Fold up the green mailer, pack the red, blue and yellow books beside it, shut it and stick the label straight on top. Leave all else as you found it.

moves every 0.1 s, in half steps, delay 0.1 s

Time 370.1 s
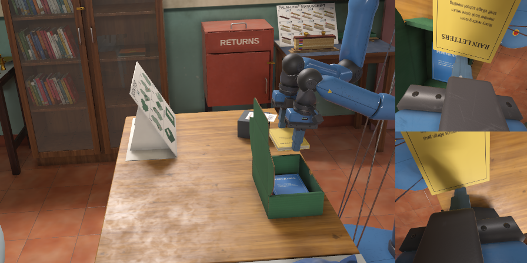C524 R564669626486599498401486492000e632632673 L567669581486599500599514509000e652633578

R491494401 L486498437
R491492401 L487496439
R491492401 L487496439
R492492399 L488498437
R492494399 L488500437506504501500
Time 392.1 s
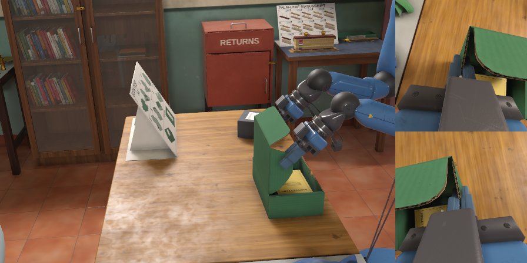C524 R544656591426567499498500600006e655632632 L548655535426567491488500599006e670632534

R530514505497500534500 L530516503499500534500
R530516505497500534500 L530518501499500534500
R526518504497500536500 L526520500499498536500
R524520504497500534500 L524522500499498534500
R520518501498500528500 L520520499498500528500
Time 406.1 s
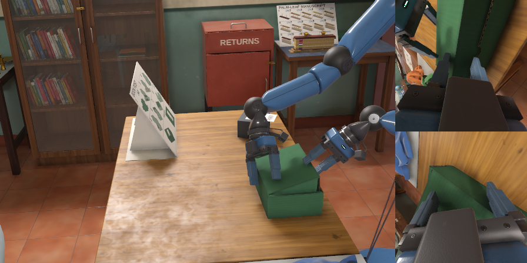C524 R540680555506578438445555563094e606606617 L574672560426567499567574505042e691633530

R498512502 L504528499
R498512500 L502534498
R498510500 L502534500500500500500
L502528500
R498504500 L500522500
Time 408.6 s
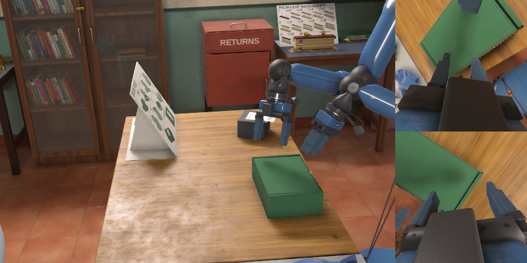C524 R550664596479594474427503569094e637628631 L570661567451587492559540570042e669632540

R534508610540488532500 L444482552535454481500
R538506609543488535500 L442482562534454479500
R543506602545488537500 L440482574534456479500
R546504594547488539500 L441480580535456481500
R550502582549486540500 L442480586535458481500
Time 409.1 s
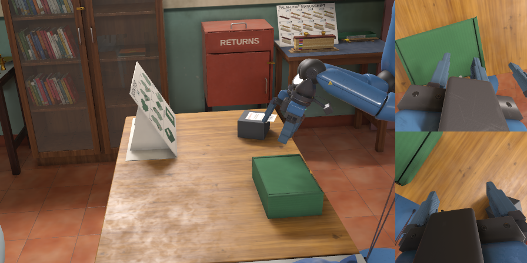C524 R560666624449586506428454552094e666634639 L553656585469595505526503597042e642621551

R551500575549486540500 L442480588533458481500
R552498569547486539500 L440480590533458483500
R549498562543488537500 L443480584531460484500
R531500535529492525500 L466488551520476491500
R511502510 L489496517
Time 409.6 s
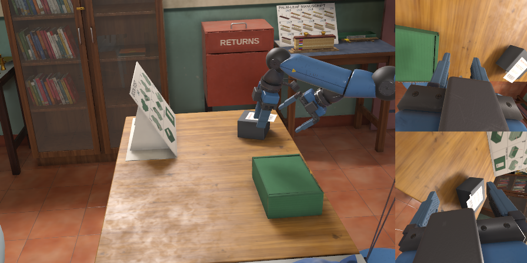C524 R572665640424560527444420521094e692630646 L540651606479596521490477597042e625607560

L498502500502500500500
hold
L500500498
B500500499
B500498489
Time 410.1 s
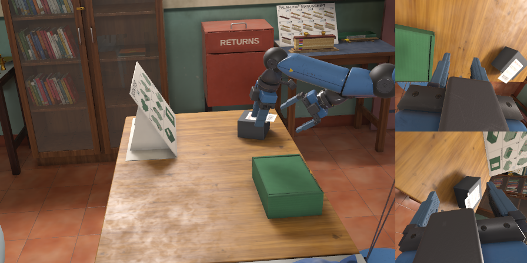C524 R573665641423558528446418519094e694629648 L539651606480595523489475596042e623605560

B500494472
B500491456
B500489449
B500490452
B500493464
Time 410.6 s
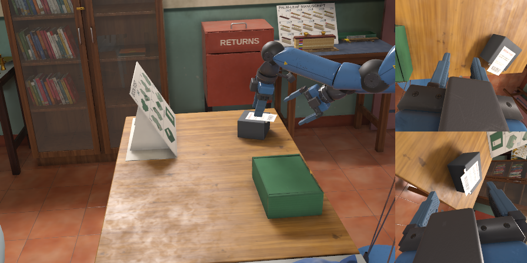C524 R580665661428558538449418526094e701629651 L542652632483595525503475597042e620605572

B500497481
hold
hold
hold
hold
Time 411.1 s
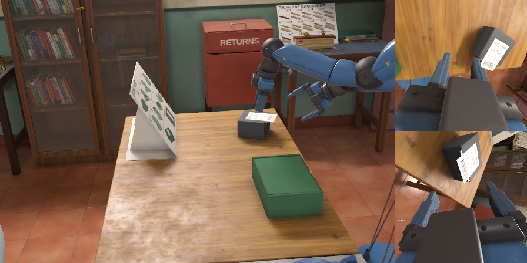C524 R584665667429558541450418529094e705629652 L545651640484595526508475596042e619605579

hold
hold
hold
hold
R488514504511500518460
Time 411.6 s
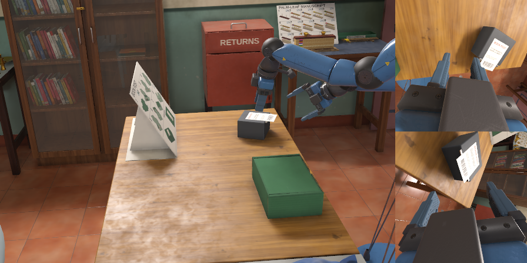C524 R584665668429558541450418529094e705629652 L545651641484595526508475597042e619605580

R476532513521500535460
R476536511521498537460
R480530507519498533500
R480528507517498531460
R474528509517498531460
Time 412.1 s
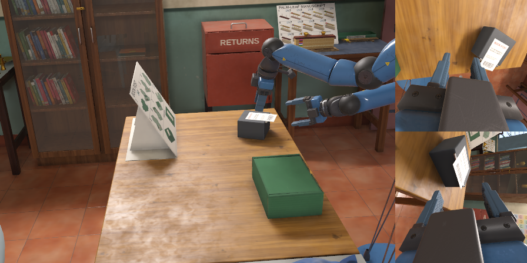C524 R578674671416524549479403512062e701630652 L545652641484595526508475597042e619605580

R470526513517498531467
R461520515515498525500
R453514522511498520500
R455506526506500512500
R461502521
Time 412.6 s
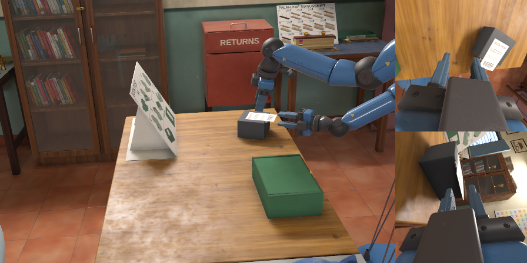C524 R567679676413500549500400500029e684633649 L544652641484595526508475597042e619605580

R475498515
hold
hold
hold
R500500500500500500470
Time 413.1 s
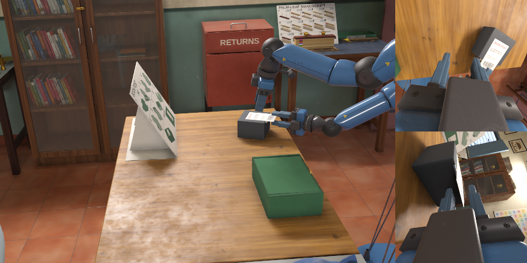C524 R564679678413500549500400500029e681634649 L545651641484595526508475597042e619605580

hold
hold
hold
hold
hold
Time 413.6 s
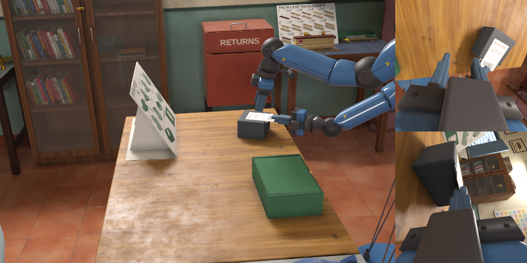C524 R563679678413500549500400500000e681634649 L545652641484595526508475597042e619605580

hold
hold
R500498500 L500498500500500500460
R500492500 L500496500500500500460
R500484500 L500492500500500500460
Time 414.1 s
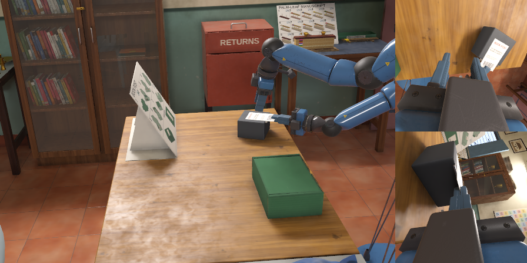C524 R564678678413500549500400500000e681634649 L544651641484595526508475597040e619605580

R500482500 L500490500500500500468
R502480498 L500488500
R512466494498500498500 L500488498
R518450489496500494500 L500488498
R522444487496500492500 L502488500
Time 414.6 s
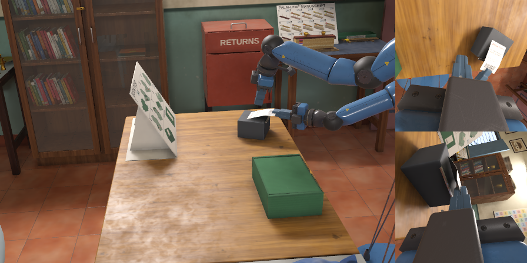C524 R565671677413502549498400501000e685633649 L544649640484595526508475597000e619605580

R519444481496498492500 L502490500
R508456448498488494500 L500492500
R497468410500478494500 L498490500
R494472394498474494500 L498490500
R494474390498472496500 L498490500502500500500
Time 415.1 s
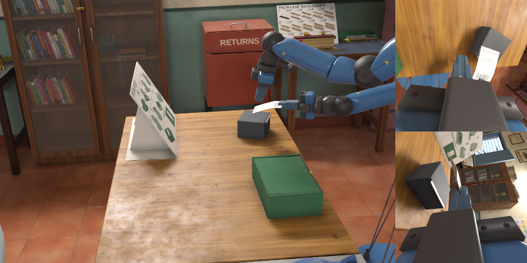C524 R567658660408511537490401504000e697631653 L544646641484595526508475597000e618604580

R494474388498472496500 L500490500
R494476398498474494500 L500490498
R498484436500484496500
R499494478500494500500 L500498500
hold
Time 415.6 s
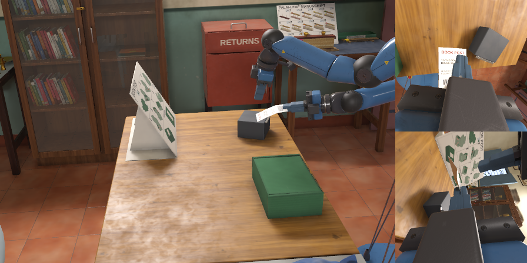C524 R566654639403514521486401503000e696631657 L544644640484595527508474596000e618604580

hold
hold
R500500500
B500502500
B499510503
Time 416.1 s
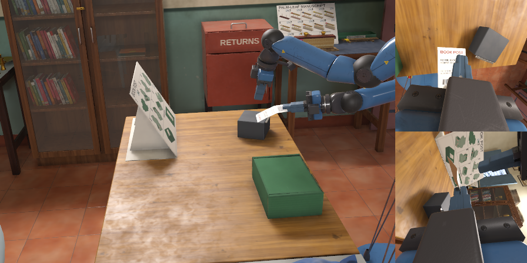C524 R566654639403514520486401503000e696631657 L544644640484595527508474596000e618604580

B498521506
B497532509
L502496488 B496541511
B495548513
B494552515
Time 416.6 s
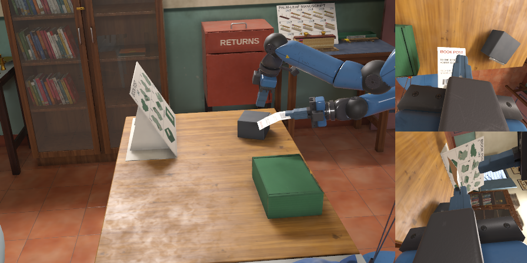C524 R566654620402514517486401502000e695631644 L544644620483595526505475597000e619604565

B494554516
B494554515
B494552514
B495547514
B496541512
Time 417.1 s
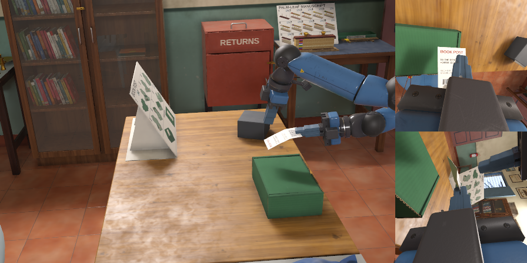C524 R568654579402514511486401501000e695631609 L546644578482595525499474597000e625604525

B497532509
B498522506
B499511504
hold
hold
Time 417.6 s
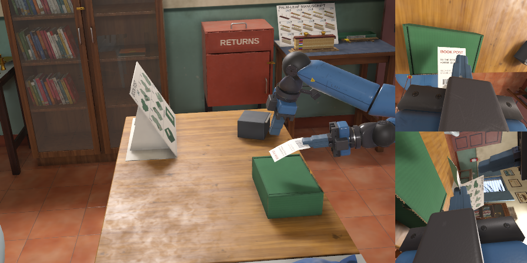C524 R569654565401514509486401501000e696631599 L547644564481595525497474596000e627604513

hold
hold
hold
hold
hold
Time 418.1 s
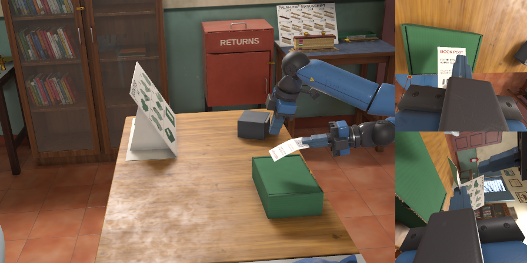C524 R569654566401514509486401501000e696631599 L546644565481595525497474597000e627604513

hold
R500504502 L500506502
R496522502 L502532502
R494542502 L506558502
R492552503500502500500 L506570502500502500500
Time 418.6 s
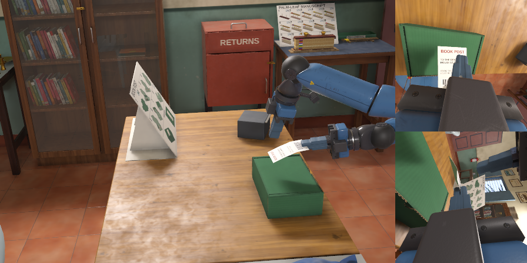C524 R568657567401514509486401501000e695631598 L547649565481595525497474597000e627604513

R494554504 L504570502
R496550502 L504562502
R498544502 L504552502
R502536502 L502542502
R504530500 L502536500
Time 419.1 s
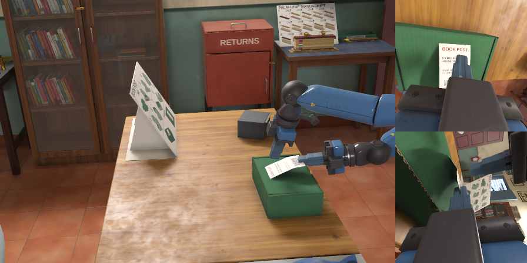C524 R567671568401513510487401501000e690632595 L548667566482595525497474597000e628606513

R504524498 L500534500
R504518498 L500532500
R502510500 L500526500
L500522500
L500520500
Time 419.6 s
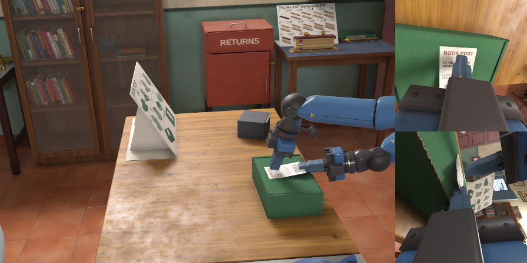C524 R567676567401514510486401501000e689633595 L548675566482595525497474597000e628605513

L502518500
L502510498
hold
hold
R500500500500500500514
hold
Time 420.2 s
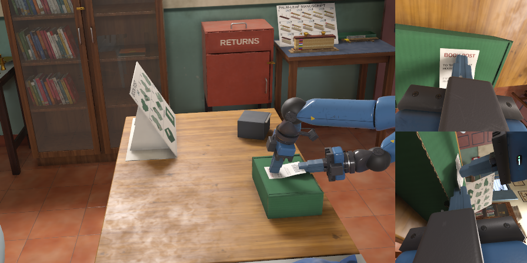C524 R567676567401514510486401501000e689633595 L548677566481595525497474597000e627604514

hold
hold
hold
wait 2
R502504500
R502502500
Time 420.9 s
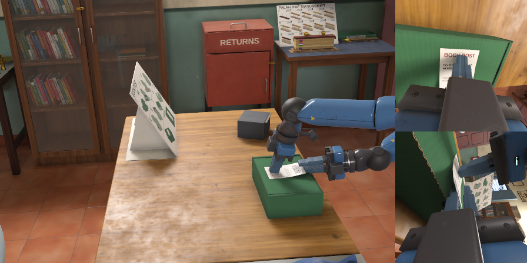C524 R567675567401513510487401501013e689633595 L548677566481595525497474597000e627604514

R502500500
R508500499
R522502498
R534504497
R536504497
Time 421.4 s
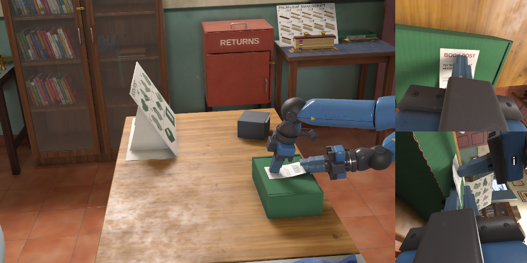C524 R570674567401513510487401501014e692632597 L548677566481595525497474597000e627604514

R542496495 L506498500
R557490494 L512482499
R567486493 L526480500
R567484493 L542490503
R553488494 L542506503
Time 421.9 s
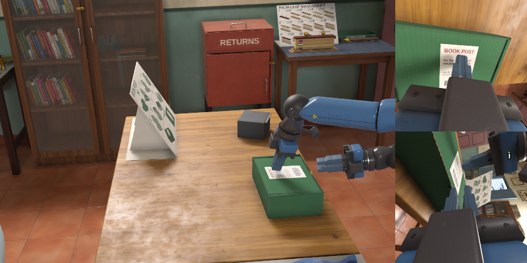C524 R585672566401514510486401501014e698629608 L552674566481595525497474597000e633610512

R524494498 L522512502
L506516500
L502518500
L506504500
L514482501
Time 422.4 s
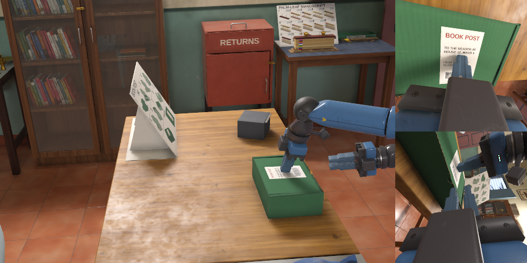C524 R590671565401514510486401501014e699628610 L556677567481595525497474597000e636613511

L528478502
L546488504
L546506502
L524514500
L508516501
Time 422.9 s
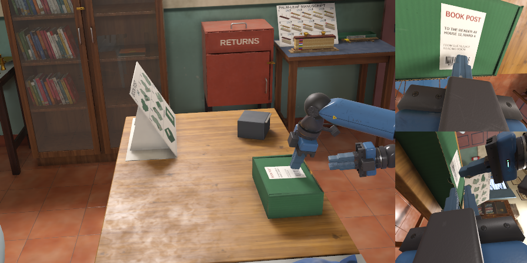C524 R590671565401514510486401501014e699629610 L565676567481595525497474597000e644618509

L502516502
L502512502
L502506500
hold
hold
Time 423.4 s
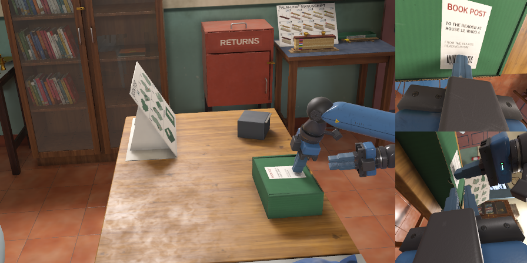C524 R590671565401514510486401501014e699628610 L566678567481595525497474597000e644618509

R499490512500500500540 L502486500
R498480522500500500540 L506466496
R498478526500500500540 L530454474
R500476526500500500540 L560454449
R500474526500500500540 L573454436
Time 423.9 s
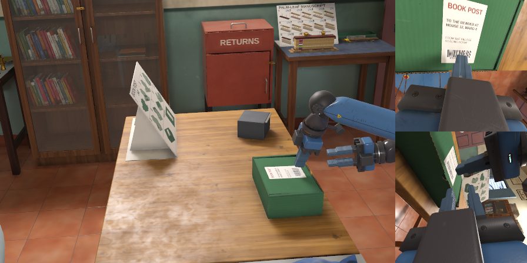C524 R589668570401514510486401501041e704627611 L570671563481595525497474597000e651623504

R500476526500502500540 L573454436
R498478528500502500531 L573456436
R498478528 L573456438
R498478528 L573456438
R498478526 L569460441
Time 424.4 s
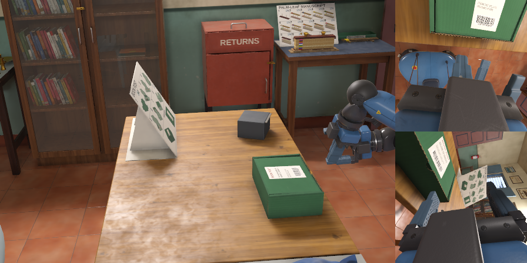C524 R589662576402514510486401501094e711625609 L589659548481595525497474597000e665630494

R499486514 L543476463
R502496504 L515492487
hold
R498500502
hold
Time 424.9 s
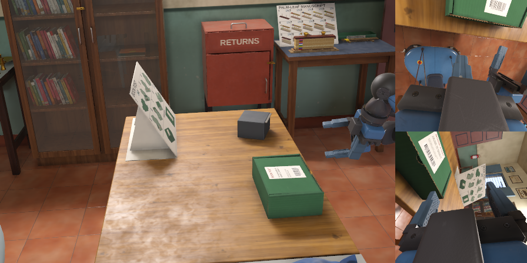C524 R589659580402514510486401501094e714624607 L598654540481595525497474597000e672632489

hold
L500498498500500500540
L500498498500500500540
L500500500500500500540
L500500502500500500540
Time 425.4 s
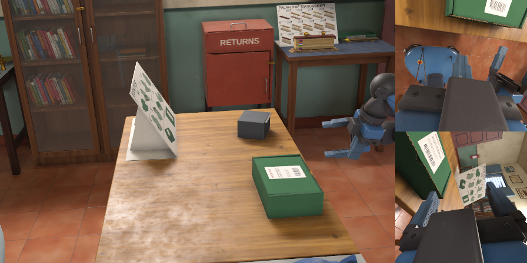C524 R589659580402514511486401501094e714624607 L598653540481595525497474597000e672632489

L500500500500500500540
L500500500500500500540
L500500500500500500540
L500500500500500500540
L500498500500500500532
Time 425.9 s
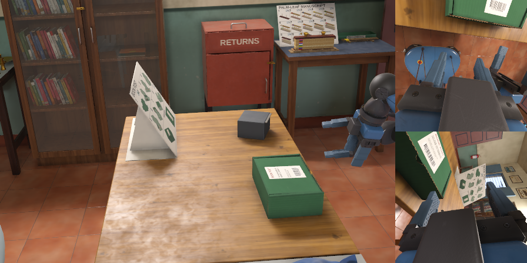C524 R589659580402514511486401501094e714624607 L598654540481595525497474597069e672632489

hold
L500500500
hold
hold
hold
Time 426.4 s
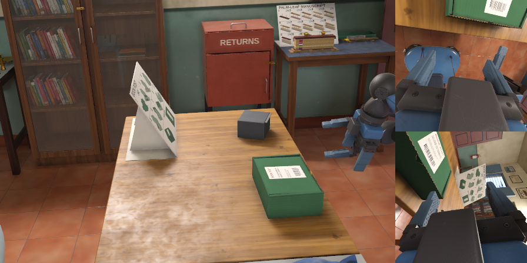C524 R589659580402514511486401501094e714624607 L598654540481595525497474597094e672632489

hold
hold
hold
hold
hold
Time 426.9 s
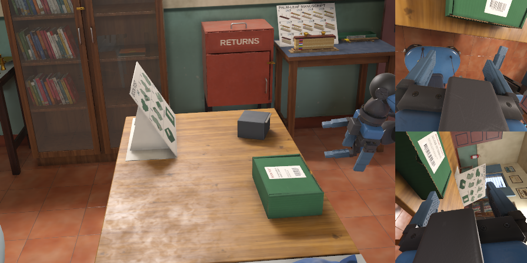C524 R589659580402514511486401501094e714624607 L598654540481595525497474597094e672632489

done
